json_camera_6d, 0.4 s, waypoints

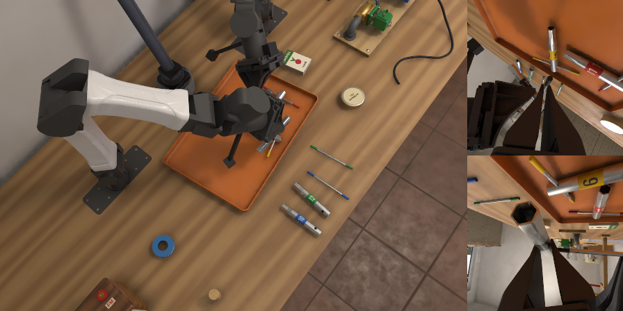R 106 -65 946, 73 -18 66, -63 -55 54, 16. L 50 -152 978, 28 90 33, 64 -43 63, 5. Camera 947, -9 -39 -92
{"right": {"position": [0.106, -0.065, 0.946], "rotation": [-0.264, 0.816, 0.514, -0.634, -0.549, 0.545], "gripper": 0.016}, "left": {"position": [0.050, -0.152, 0.978], "rotation": [-0.713, -0.036, 0.700, 0.645, -0.427, 0.634], "gripper": 0.005}}

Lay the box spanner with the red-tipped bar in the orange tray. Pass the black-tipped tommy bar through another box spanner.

{"right": {"position": [0.105, -0.073, 0.950], "rotation": [-0.253, 0.822, 0.511, -0.649, -0.536, 0.541], "gripper": 0.006}, "left": {"position": [0.053, -0.152, 0.978], "rotation": [-0.717, -0.027, 0.697, 0.636, -0.434, 0.638], "gripper": 0.004}}
